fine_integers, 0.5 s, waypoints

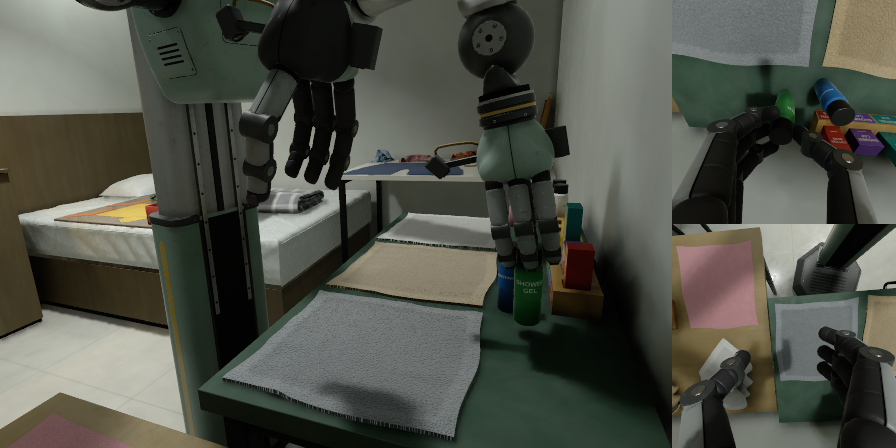R 421 -266 1070, -25 -7 -97, -26 97 0, 78, tips 0 -49 145, 23 47 147, 0 47 147, -23 47 147. L 573 -40 957, 20 4 -98, -26 97 -1, 22, tips 0 18 144, 23 -14 145, 0 -22 147, -23 -12 145. Base. Camera 696 -539 1121, -61 75 -25, 78 62 -5
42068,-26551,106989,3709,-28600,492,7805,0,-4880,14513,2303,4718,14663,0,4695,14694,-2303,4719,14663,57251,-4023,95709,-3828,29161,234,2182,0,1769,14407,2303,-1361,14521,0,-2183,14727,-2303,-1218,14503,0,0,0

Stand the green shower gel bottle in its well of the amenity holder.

42025,-26550,107012,3707,-28603,514,7918,0,-4971,14500,2303,4725,14654,0,4731,14693,-2303,4725,14654,57186,-3449,106034,-3818,29168,231,717,0,1155,14193,2303,-1359,14524,0,-1239,14483,-2303,-1259,14507,-1,2,-2
